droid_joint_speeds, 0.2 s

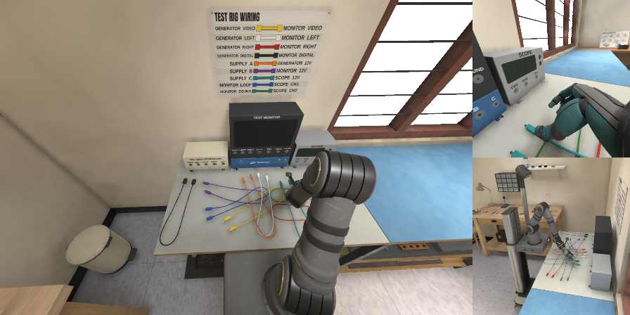R joints 19 25 1 137 28 -41 50, 474 -172 84, 73 8 -68, 11 -99 0, 26, tips 13 12 105, 13 66 105, 5 37 62. Torso joints 563. Base. Head -3 45. Camera 20 154 718, 71 -4 -71, -5 -100 0

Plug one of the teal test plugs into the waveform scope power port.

[-0.01, 0.28, 0.03, -0.05, -0.08, -0.22, 0.12, 0.74, -0.002, -0.018, 0.005, -0.003, 0.006, 0.005, -0.005, 0.000, 0.005, 0.000, 0.000, 0.000, 0.00, 0.00, 0.00]
